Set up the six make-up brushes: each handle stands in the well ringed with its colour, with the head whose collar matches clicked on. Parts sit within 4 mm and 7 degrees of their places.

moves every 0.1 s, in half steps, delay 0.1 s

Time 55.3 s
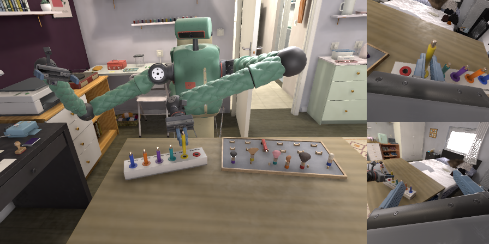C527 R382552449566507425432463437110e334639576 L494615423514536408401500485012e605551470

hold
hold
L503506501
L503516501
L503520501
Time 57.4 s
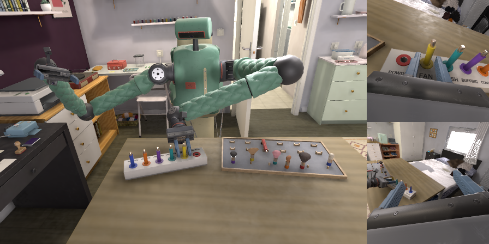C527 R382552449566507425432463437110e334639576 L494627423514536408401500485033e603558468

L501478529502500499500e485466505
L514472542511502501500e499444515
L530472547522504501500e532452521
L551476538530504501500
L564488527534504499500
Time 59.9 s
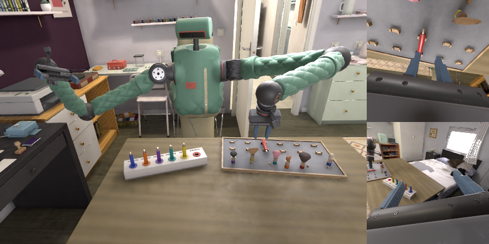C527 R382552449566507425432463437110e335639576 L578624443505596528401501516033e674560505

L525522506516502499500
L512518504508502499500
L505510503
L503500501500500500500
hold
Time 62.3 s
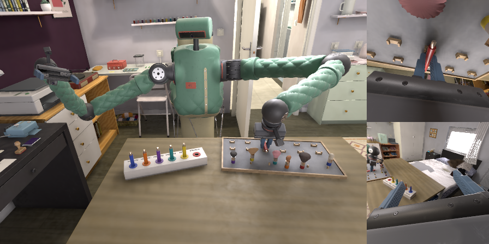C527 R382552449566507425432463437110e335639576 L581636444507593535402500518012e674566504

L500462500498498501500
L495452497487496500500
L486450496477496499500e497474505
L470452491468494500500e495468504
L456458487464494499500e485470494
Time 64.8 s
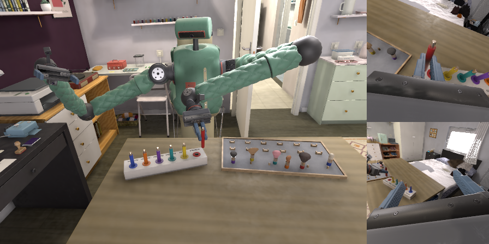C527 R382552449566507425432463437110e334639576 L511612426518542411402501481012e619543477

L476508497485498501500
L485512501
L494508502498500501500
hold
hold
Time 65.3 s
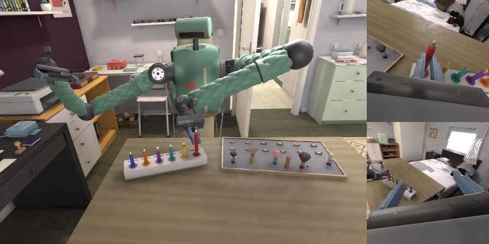C527 R382552449566507425432463437110e334639576 L507615425519536408402500480012e613545474

L503498501
hold
L503506501
L503514501
L503520501
L503520501
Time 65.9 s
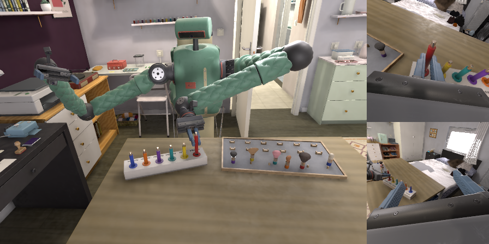C527 R382552449566507425432463437110e334639576 L507618425519536409402500480012e612547473

L501522502e484516490
L501526502
L502526499
L503520501
L503518501
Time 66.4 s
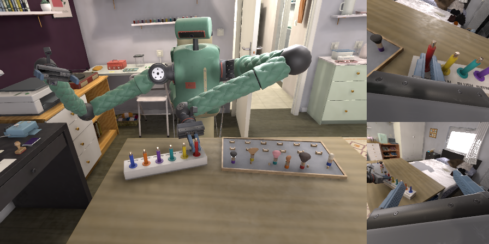C527 R382552449566507425432463437110e334639576 L507625425519536409402500480012e611551472

L503516501
L503508501
hold
hold
L503498501500500500500
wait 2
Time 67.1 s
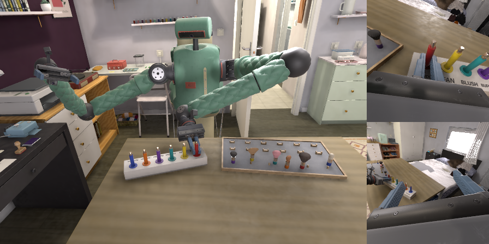C527 R382552449566507425432463437110e334639576 L507627425519535408402500480012e610552471

hold
L503498501500500500521
hold
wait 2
L501492508
L499484522
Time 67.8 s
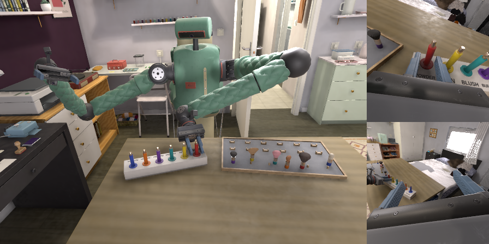C527 R382552449566507425432463437110e334639576 L507626426519536408402500480033e611552471

L505476534503502501500
L525468544508512499500
L548468543512522498500e587468534
L571472531516530499500e621472553
L583482517519532500500e644486566
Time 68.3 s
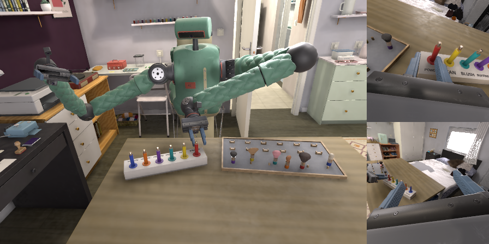C527 R382552449566507425432463437110e334639576 L514620435508542409400502492033e629545479

L589488507519534500500e648498578
L590492504518534498500e645504587
L585494503518532498500e631508589
L581494503516530499500e616510590
L568494503515526499500e589508578
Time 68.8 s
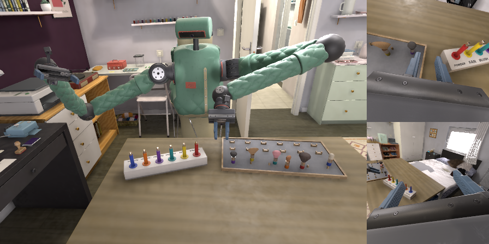C527 R382552450566507425432463437110e335639577 L537618436482557420403502523033e667545504

L553496501511520501500e562508560
L540496499508514499500
L525498498504508499500
L512498498502504499500
hold
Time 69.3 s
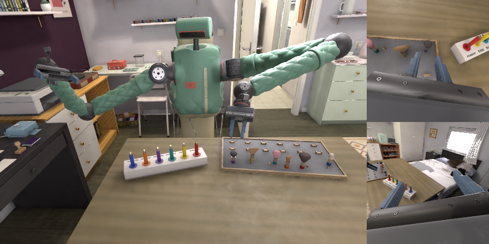C527 R382552449566507425432463437110e335639576 L548618436471563428407500537033e678547515

hold
hold
L498508494
L496522487
L490536476e478516465
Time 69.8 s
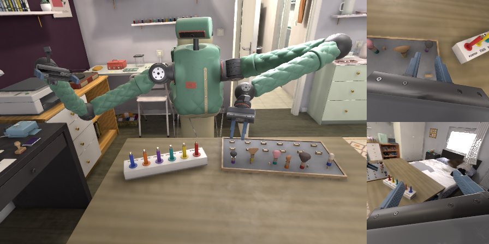C527 R382552450566507425432463437110e335639576 L547620434471563428407500537033e677548513

L488542470e472518461
L487540466e472522461
L488534470e474522465
L491526472e475516468
L491524473
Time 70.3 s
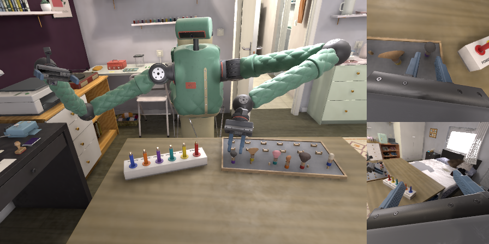C527 R382552449566507425432463437110e335639576 L544631425471563428407500537033e671553505

L492518477
L495512485
L497504492
hold
L501496502
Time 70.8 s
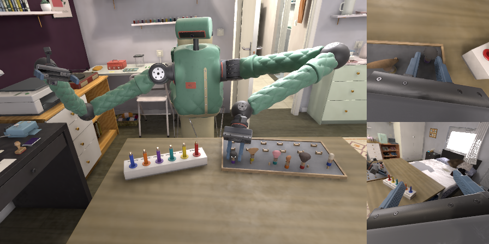C527 R382552449566507425432463437110e335639576 L542634421471563428407500537033e669555502

L501496502500500500467
hold
hold
hold
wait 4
L503482501
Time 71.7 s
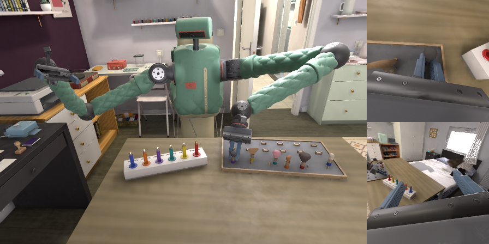C527 R382552449566507425432463437110e335639576 L542634421471563428407500537013e669555502

L501462502e494478502
L494440502e486460503
L482426502500498500500e478454499
L458422499500496500500e456450483
L434430499e437452468
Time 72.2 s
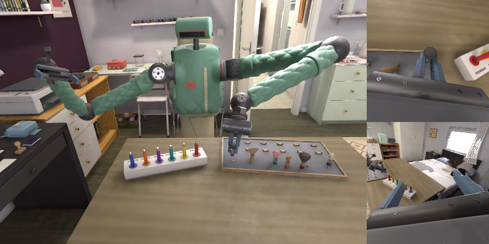C527 R382552450566507425432463437110e335639577 L539621421472563428407500536013e665544502

L417444498500498500500e422458456
L411456498500496500500e412466451
L405466500e405472447
L403474500498498501500e401478449
L401478499498496501500e397484450
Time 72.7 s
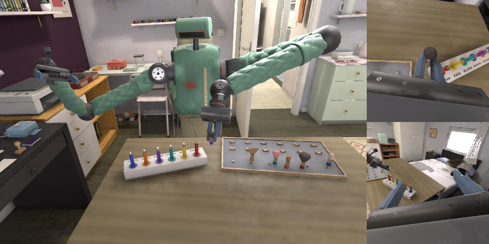C527 R382552449566507425432463437110e335639576 L515609420474563427406500533013e643534491

L403482499e396490452
L401484499500498500500e395492457
L401488499501498502500e394492461
L405492500501496502500e395502463
L409494499498496501500e400506466
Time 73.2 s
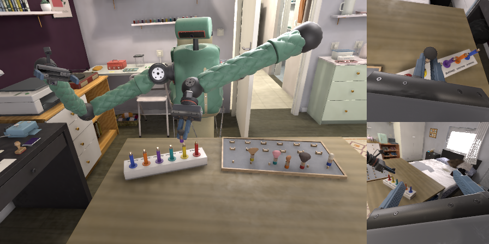C527 R382552449566507425432463437110e334639576 L487605419476564426405500530013e616530481

L422502499e411510473
L441506501e430514479
L463510502e450516483
L482512502
hold
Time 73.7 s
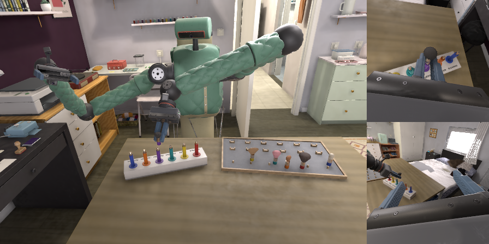C527 R382552449566507425432463437110e334638576 L470607419478563426404500529013e601531477

L501502502
hold
L503496501500498500500
L503496501
hold
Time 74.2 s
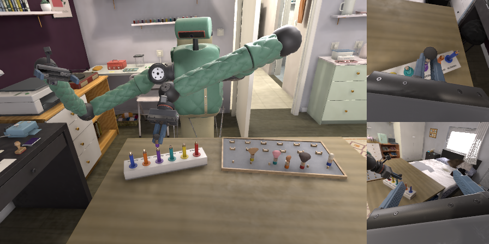C527 R382552449566507425432463437110e334639577 L470609419478563426404500528013e600532477

hold
L501504504
L501514502
L501518502
L503516501
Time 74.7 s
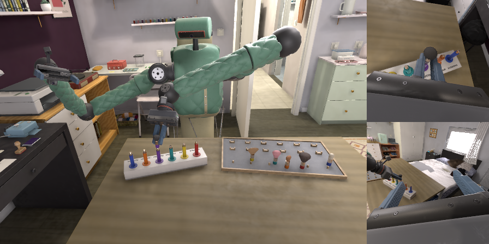C527 R382552449566507425432463437110e334639576 L469611419478563426404500528013e600533476

L503520503504500499500
L504524501506500498500
L504530501508500497500e486518490
L504534499e484516490
L504528499507500496500e487516492
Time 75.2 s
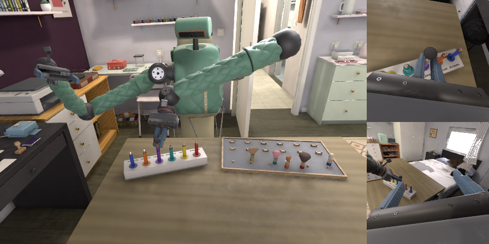C527 R382552450566507425432463437110e335639576 L470613419478563426404500528013e600535475

Le489518491
hold
L504528501508500497500
hold
hold
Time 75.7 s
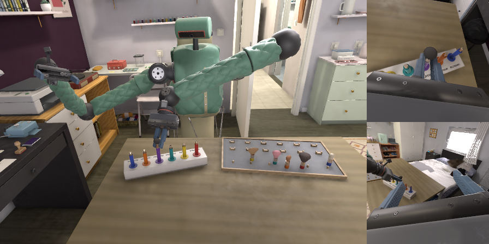C527 R382552450566507425432463437110e334639576 L470613419478563426404500529013e600535475

L503518501505500496500
L501510502503500497500
L501504502504500499500
L501500502502500499510
L503498503500500500504
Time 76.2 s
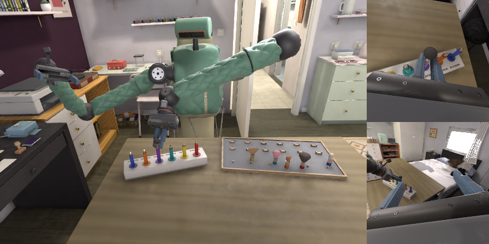C527 R382552449566507425432463437110e334639576 L470613418478563426404500528018e600535475

L503498503500500500509
hold
hold
hold
L501496504
L506492517e494498500
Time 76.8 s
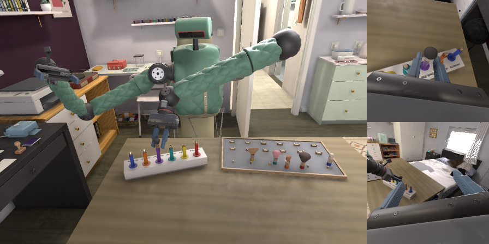C527 R382552450566507425432463437110e334639576 L470613419478563426404500528027e600535475

L511484534e499490504
L521472552e514482510
L537464561e528478516
L567474549e557486519
L594494530500500500506e580500520
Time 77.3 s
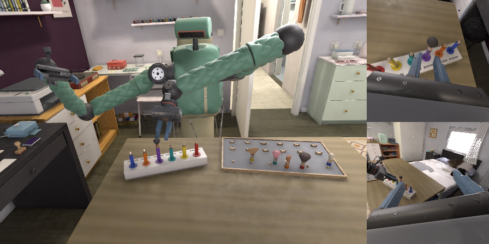C527 R382552450566507425432463437110e334639576 L476608430478563426404500529027e609529480

L609506517e594510524
L612510514e595514527
L609510510502498499500e594516530
L607508511e594518534
L607510511e595522538
